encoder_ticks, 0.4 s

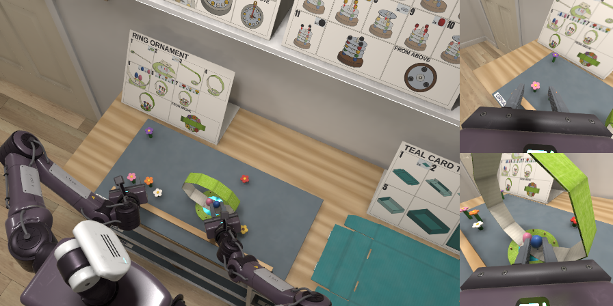R joints 59 45 -113 104 23 -22 -115, 510 -18 850, 68 59 -44, 66 -76 0, 23. L joints 85 50 -138 132 47 -106 -84, 423 257 938, 63 52 -57, 64 -77 0, 50. Torso joints 755. Base. Camera -43 -370 2398, 43 23 -87, 46 -89 -1
2720,2555,760,3228,2315,1798,736,23,3011,2618,474,3547,2588,847,1091,50,755,0,0,2048

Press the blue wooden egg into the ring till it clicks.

2726,2562,759,3236,2304,1796,735,0,3012,2618,472,3548,2588,847,1093,50,756,0,0,2048
